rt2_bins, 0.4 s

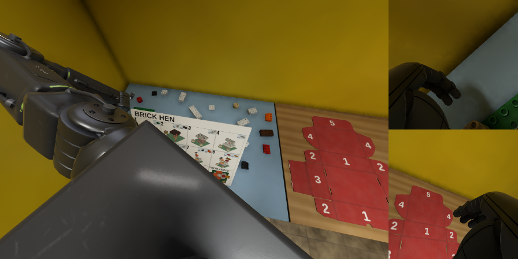R 460 -336 1262, 0 0 -100, 100 0 0, 81, tips 13 -10 103, 18 89 104, 3 90 105, -11 90 102, -24 88 86. L 149 596 876, 2 -1 -100, 50 -87 2, 41, tips 13 -13 104, 20 -66 106, 5 -66 105, -8 -34 55, -18 -33 50. Base. Head 40 61. Camera 100 37 1487, 37 31 -88, 65 -76 0

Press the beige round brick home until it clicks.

0 129 131 128 128 128 128 0 128 128 128 128 128 128 128 128 128 128 128 128 128 128 128 134 119 160 128 128 128 123 128 128 128 128 128 128 128 128 128 128 128 128 128 128 128 128 128 128 128 128
